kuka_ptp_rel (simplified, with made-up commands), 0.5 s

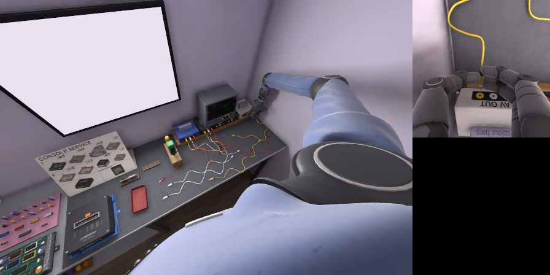R joints 63 64 -86 54 -64 3 -10, 716 -853 71, 5 0 -100, 1 100 0, 2, tips 0 -13 159, 15 9 161, -15 13 161. Torso joints 938. Base. Head -29 52. Camera 123 -48 927, 54 -29 -79, -48 -88 0

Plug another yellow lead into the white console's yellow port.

PTP_REL {A1 0.55, A2 -1.08, A3 -0.12, A4 -1.70, A5 -0.46, A6 0.19, A7 -0.59}
GRIP(0.0)
SET_base({forward 0.1, left 0.0, turn_left 0.06})
